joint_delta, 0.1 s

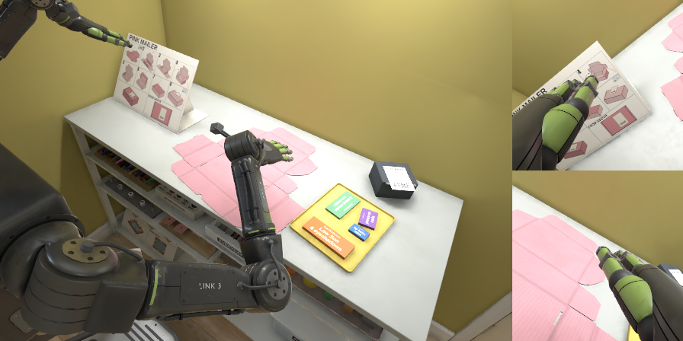R joints 52 34 -42 105 31 -85 52, 577 -162 971, 16 13 -98, 99 -9 15, 30, tips 55 104 75, 27 143 97, 4 154 102, -18 145 97, -39 120 89. L joints 87 66 -47 99 76 -98 27, 485 373 1165, 0 0 -100, -100 0 0, 30, tips 55 -104 74, 27 -143 96, 5 -153 102, -18 -145 97, -39 -121 88. Torso joints 408. Base. Camera 6 -512 1565, 63 40 -67, 58 -81 7

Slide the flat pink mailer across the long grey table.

R414481551470417543466501i500500500m500499500r500500500l500502497 L498501500501500501500499t500500501i500500501m500500501r500500500l500498498 T501
